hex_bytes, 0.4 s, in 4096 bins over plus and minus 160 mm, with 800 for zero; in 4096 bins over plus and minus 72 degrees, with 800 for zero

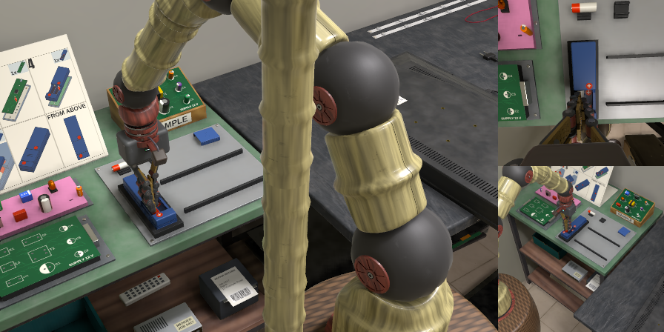R -223 912 1052, -1 100 0, 84 1 54, 0. Base. Camera 965, -1 62 79, 100 2 0

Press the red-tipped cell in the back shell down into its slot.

7F28058B5800800800FFF800800800
